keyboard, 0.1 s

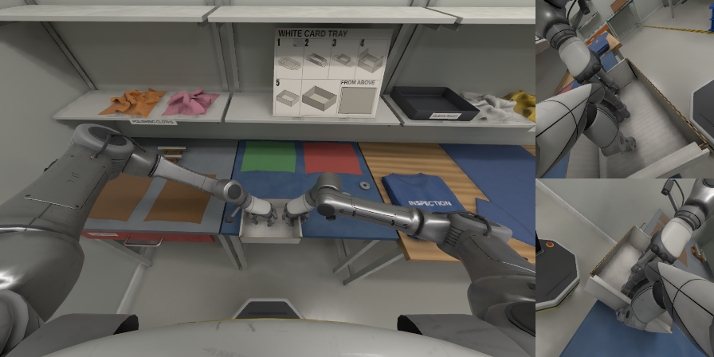R 120 680 335, 15 99 0, -99 15 1, 17, tips 16 37 133, 25 70 135, 6 71 135, -11 69 131. L -22 691 338, 1 100 0, -100 1 0, 38, tips 14 -24 134, 25 -78 136, 6 -77 135, -11 -79 131. Base. Head 0 50. Camera 710, 0 77 64, 100 0 0

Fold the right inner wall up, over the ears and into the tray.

R> x17 thumb 0 1 -1 index 0 -1 -1 ring 0 -1 0 L> x3
